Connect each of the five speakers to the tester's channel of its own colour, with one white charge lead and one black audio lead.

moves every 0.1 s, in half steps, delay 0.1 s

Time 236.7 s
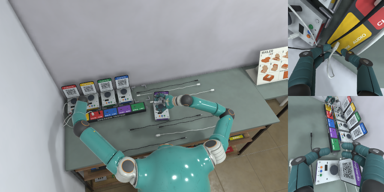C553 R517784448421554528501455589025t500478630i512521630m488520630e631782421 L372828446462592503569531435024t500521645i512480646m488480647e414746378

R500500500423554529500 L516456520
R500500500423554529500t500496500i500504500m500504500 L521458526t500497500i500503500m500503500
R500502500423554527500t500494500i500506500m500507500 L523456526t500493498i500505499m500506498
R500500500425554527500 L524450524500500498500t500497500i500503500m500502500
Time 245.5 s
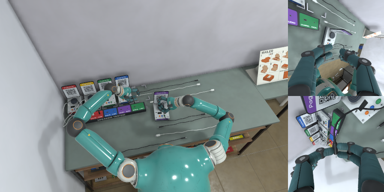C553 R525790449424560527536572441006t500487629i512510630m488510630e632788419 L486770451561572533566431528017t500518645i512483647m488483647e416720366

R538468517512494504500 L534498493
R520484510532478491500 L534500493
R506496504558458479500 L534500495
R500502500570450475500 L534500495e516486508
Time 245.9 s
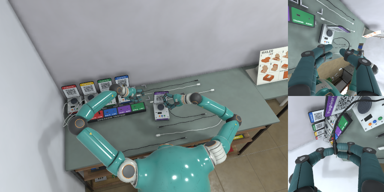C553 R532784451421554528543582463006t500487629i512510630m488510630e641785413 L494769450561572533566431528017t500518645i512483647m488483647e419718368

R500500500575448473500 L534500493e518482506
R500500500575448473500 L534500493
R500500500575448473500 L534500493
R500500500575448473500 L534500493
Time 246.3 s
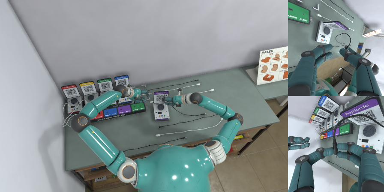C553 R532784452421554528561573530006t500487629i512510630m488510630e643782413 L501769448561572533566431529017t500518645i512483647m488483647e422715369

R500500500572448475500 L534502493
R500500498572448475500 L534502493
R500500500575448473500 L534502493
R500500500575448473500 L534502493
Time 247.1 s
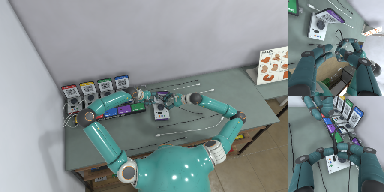C553 R532784451421554529514470594006t500487629i512510630m488510630e645776413 L516771445561572533566431529017t500518645i512483647m488483647e430710374

R500502500568452475500 L516506492
R500500500542470485500 L508504496
R500500500514488494500
R500500500502498498500 L500500500
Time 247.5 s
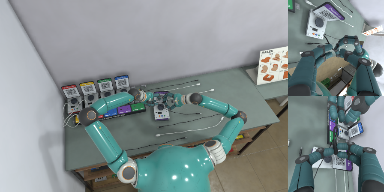C553 R532784451421554528483436575006t500487629i512510630m488510630e646774413 L519772443561572532566431529017t500518645i512483647m488483647e432709375

hold
hold
hold
hold
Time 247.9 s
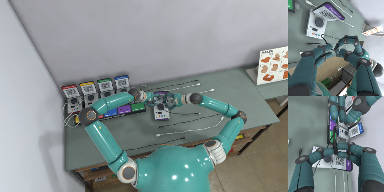C553 R532784451421554528483436575006t500487629i512510630m488510630e646774413 L519772443561572532566431529017t500518645i512483647m488483647e432709375

hold
L516512514508508512500
L529522529516516524500
L532520523517518528500
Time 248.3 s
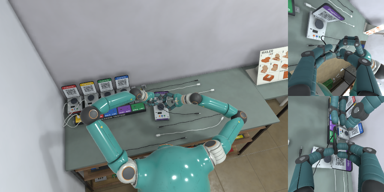C553 R532784451421554528483436575006t500487629i512510630m488510630e646774413 L522774446557575533574436521017t500518645i512483647m488483647e438707378

L524514510517518526500
L518510494516514520500e542470499
Rt500503499i500497499m500497499 L516512482510510514500e536470493
Rt500504499 L518512480506506508500
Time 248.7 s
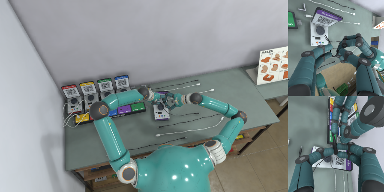C553 R532784451421554528483436575006t500487629i512509630m488510630e646774413 L526777447548580536584446507018t500518645i512483647m488482647e446703380

Rt500503499i500498499 L516514486m500502499
Rm500496498 L512508494
L508506498
hold
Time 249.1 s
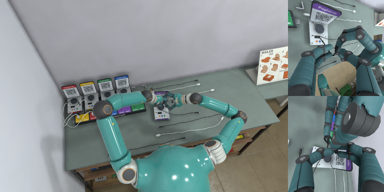C553 R532784451421554528483436575005t500488629i512509630m488511631e646774413 L529779444547580536585448504017t500518645i512483647m488483646e450700379

Lm500501500
Lt500496500i500504500m500504500
Lt500495500i500505500
Lt500495500i500505500m500504500
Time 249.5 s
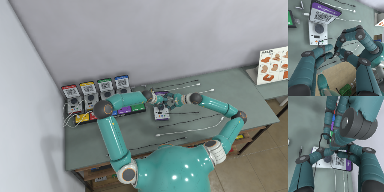C553 R532784451421554528483436575005t500488629i512509630m488510631e646774413 L529779444547580536585448504014t500516645i512484647m488485646e451700379

Lt500495500i500505500m500504500
Lt500495500i500505500m500504500
Lt500495500i500505500m500504500
Lt500495500i500505500m500505500
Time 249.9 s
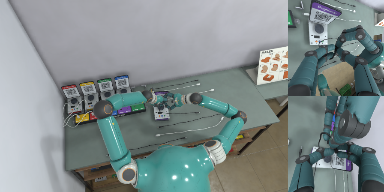C553 R532784451421554528483436575005t500488629i512509630m488510631e646774413 L529779444547580536585448504004t500511646i512490647m488488646e451700379

Lt500501500i500505500m500505500
Lt500501500i500501500m500505500
Li500500499m500506500
L502500500m500506499
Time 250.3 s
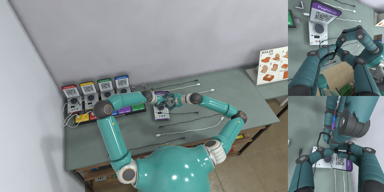C553 R532784451421554528483436575005t500488629i512509630m488510631e646774413 L529779444547580536585448504001t500511646i512493647m488492647e451700379

Lm500506499
Lt500495498i500504499m500503498
Rt500503499m500496497 Lt500493497i500505498m500504498
Lt500492497i500506498
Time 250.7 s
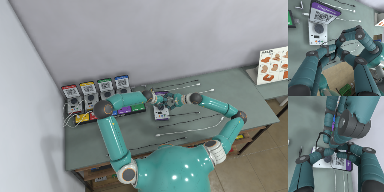C553 R532784451421554528483436575004t500488629i512509630m488508630e646774413 L529779444547580536585448504000t500510646i512493647m488497646e451700379

Lt500492497i500506498m500504498
Lt500491496i500507497m500505498
Lt500491496
Rt500504498i500497499m500499500 Lt500490496i500508497m500506498
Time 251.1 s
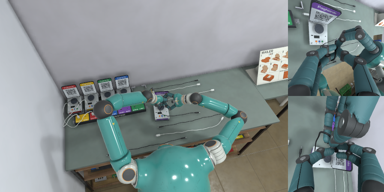C553 R532784451421554528483436575003t500488629i512509630m488507628e646774413 L529779444547580536585448504000t500509645i512493647m488497646e451700379

Lt500490495i500509496m500506497
Lt500489495i500510496m500507497
Lt500488494
Lt500487494i500511496m500507497
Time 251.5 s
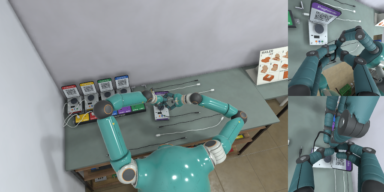C553 R532784451421554528483436575003t500488630i512509630m488507628e646774413 L529779444547580536585448504000t500508645i512493647m488499645e451700379

Lt500487493i500512495m500508496
Rm500500501
Lt500485493i500513494m500509496
hold
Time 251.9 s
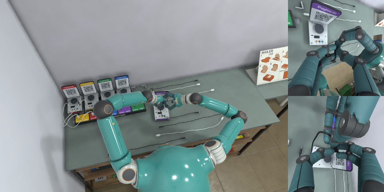C553 R532784451421554528483436575003t500488630i512509630m488507629e646774413 L529779444547580536585448504000t500508645i512493647m488499645e451700379

Lt500484491i500515493m500509495
hold
Lt500482490i500516492m500510494
hold
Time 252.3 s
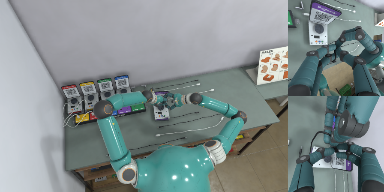C553 R532784451421554528483436575003t500488630i512509630m488507629e646774413 L529779444547580536585448504000t500507645i512492647m488501644e451700379

Lt500481490i500518492m500511495
hold
hold
Rt500505496i500496498m500500501
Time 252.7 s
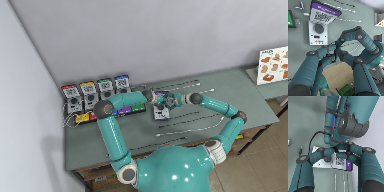C553 R532784451421554528483436575003t500488630i512509630m488507629e646774413 L529779444547580536585448504000t500506644i512492647m488502644e451700379

hold
Rt500506496m500499501
Ri500495497
Rm500500501
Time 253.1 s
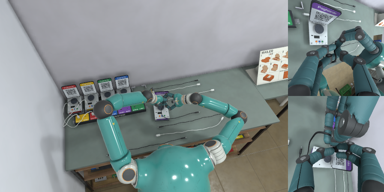C553 R532784451421554529483436575003t500488630i512509630m488507629e646774413 L529779444547580536585448504000t500506644i512492647m488502644e451700379

hold
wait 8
Rt500506495m500501502
hold
hold
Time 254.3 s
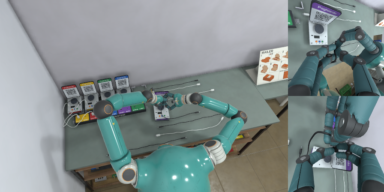C553 R532784451421554529483436575003t500488630i512509630m488507629e646774413 L529779444547580536585448504000t500506644i512492647m488502644e451700379

hold
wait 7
Rt500507495m500502503
hold
hold
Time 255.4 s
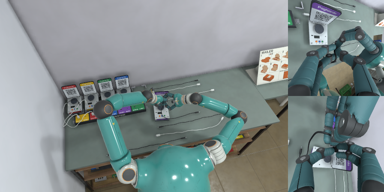C553 R532784451421554529483436575003t500488629i512509630m488507629e646774413 L529779444547580536585448504000t500506644i512492647m488502644e451700379

hold
hold
hold
hold
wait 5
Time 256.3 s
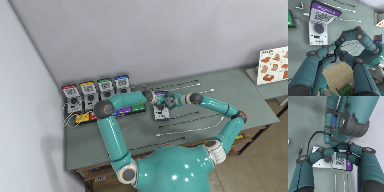C553 R532784451421554529483436575003t500488630i512509630m488507630e646774413 L529779444547580536585448504000t500506644i512492647m488502644e451700379

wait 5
Rt500506495m500502502
Rt500503498i500497499m500501501
Rt500499500i500501500m500501500
Rt500498500i500502500m500502500
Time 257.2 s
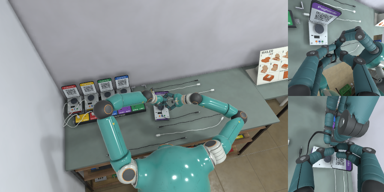C553 R532784451421554529483436575003t500488630i512509631m488507630e646774413 L529779444547580536585448504000t500506644i512492647m488502644e451700379

Rt500497500i500504500m500504500
Rt500496500i500505500m500505500
Rt500491501i500509500m500511501
Rt500490501i500508500m500510501
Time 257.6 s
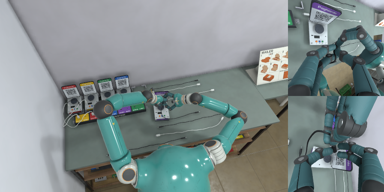C553 R532784451421554528483436575014t500482630i512514630m488512630e646774413 L529780444547580536585448504000t500505644i512492647m488502644e451700379

Rt500491501m500508501
Rt500497499 Lt500485491i500513493m500511494
Rt500502499m500502500 Lt500491495i500508496m500507497
Ri500501500 Lt500494497i500506497m500504498
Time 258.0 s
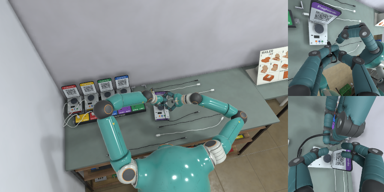C553 R532784451421554528483436575028t500475630i512520631m488519631e646774413 L529780444547580536585448504000t500502643i512499645m488502644e451700379

Rt500503500
Lm500505498
Lt500492496i500507497
Lm500506497
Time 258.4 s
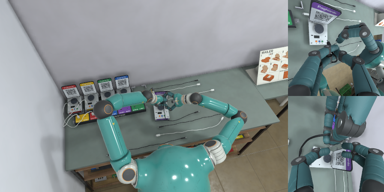C553 R532784451421554528483436575025t500478630i512520631m488520631e646774413 L529779444547580536585448504000t500502643i512498645m488501645e451700379

Lt500491496
Lt500491495i500509496m500507496
Lt500490495
Lm500508496
